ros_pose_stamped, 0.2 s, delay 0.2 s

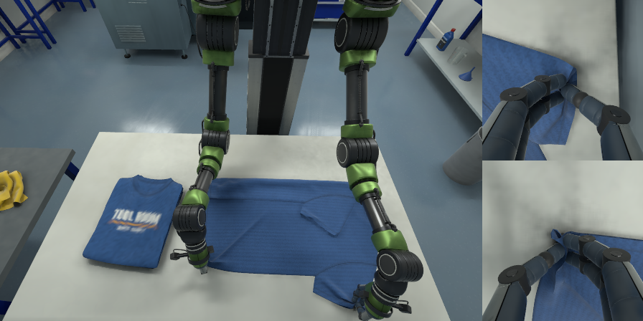R 667 -259 824, 0 0 -100, -96 -27 0, 0, tips 0 -6 146, 12 9 147, -12 9 147. L 775 241 832, 0 0 -100, 94 -33 0, 0, tips 0 7 145, 12 -4 147, -12 -4 147. Base. Camera 844 -125 1677, -58 -2 -81, -3 100 0
right_pose: {position: {x: 0.6667, y: -0.2591, z: 0.8240}, orientation: {x: -0.795, y: 0.606, z: 0.002, w: 0.000}}
right_gripper: {position: 0.0000}
right_thumb: {thumb_x: 0.0000, thumb_y: -0.0058, thumb_z: 0.1462}
right_index: {index_x: 0.0115, index_y: 0.0087, index_z: 0.1469}
right_middle: {middle_x: -0.0115, middle_y: 0.0088, middle_z: 0.1471}
left_pose: {position: {x: 0.7750, y: 0.2415, z: 0.8320}, orientation: {x: -0.816, y: -0.578, z: 0.002, w: 0.000}}
left_gripper: {position: 0.0000}
left_thumb: {thumb_x: 0.0000, thumb_y: 0.0069, thumb_z: 0.1451}
left_index: {index_x: 0.0115, index_y: -0.0043, index_z: 0.1467}
left_middle: {middle_x: -0.0115, middle_y: -0.0044, middle_z: 0.1473}
base: {forward: 0.0000, left: 0.0000, turn_left: 0.000}

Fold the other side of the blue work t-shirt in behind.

right_pose: {position: {x: 0.6610, y: -0.2591, z: 0.8390}, orientation: {x: -0.795, y: 0.606, z: -0.024, w: 0.018}}
right_thumb: {thumb_x: 0.0000, thumb_y: 0.0126, thumb_z: 0.1365}
right_index: {index_x: 0.0115, index_y: -0.0044, index_z: 0.1414}
right_middle: {middle_x: -0.0115, middle_y: -0.0055, middle_z: 0.1413}
left_pose: {position: {x: 0.7592, y: 0.2410, z: 0.8661}, orientation: {x: -0.816, y: -0.578, z: -0.025, w: -0.016}}
left_gripper: {position: 0.0004}
left_thumb: {thumb_x: 0.0000, thumb_y: -0.0091, thumb_z: 0.1367}
left_index: {index_x: 0.0115, index_y: 0.0077, index_z: 0.1412}
left_middle: {middle_x: -0.0115, middle_y: 0.0091, middle_z: 0.1408}
base: {forward: -0.0002, left: 0.0000, turn_left: 0.000}
